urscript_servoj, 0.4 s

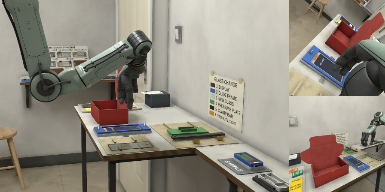R joints 4 5 115 42 -114 -74, 455 99 999, 3 2 -100, 1 100 2, 65, tips 20 14 149, 31 98 150, 8 99 150, -13 49 79. Torso joints 777. Camera 92 -1307 1288, 29 94 -18, 96 -29 1
servoj([0.0719, 0.0852, 2.0077, 0.7397, -1.9853, -1.2953])
rq_move(111)
set_thumb([0.020, 0.014, 0.149])
set_index([0.031, 0.098, 0.150])
set_middle([0.008, 0.099, 0.150])
set_ring([-0.013, 0.049, 0.079])
set_torso([0.777])

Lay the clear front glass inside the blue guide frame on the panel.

servoj([0.2296, 0.0599, 1.8585, 0.6989, -1.9669, -1.5406])
rq_move(123)
set_thumb([0.020, 0.015, 0.149])
set_index([0.031, 0.096, 0.150])
set_middle([0.008, 0.095, 0.150])
set_ring([-0.013, 0.048, 0.079])
